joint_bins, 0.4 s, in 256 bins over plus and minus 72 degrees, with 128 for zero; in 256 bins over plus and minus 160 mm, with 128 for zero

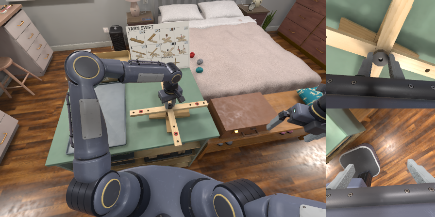R joints -17 -12 -37 106 -27 77 1, 287 -419 253, 0 0 -100, -30 -95 0, 110. L joints -5 53 34 87 -49 67 -93, 486 6 97, 0 0 -100, -49 87 0, 30. Torso joints 490. Base. Camera 44 5 693, 57 5 -82, 8 -100 0

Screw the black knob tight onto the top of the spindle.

128 128 128 128 128 128 128 255 128 128 128 128 128 128 128 117 128 128 128 128
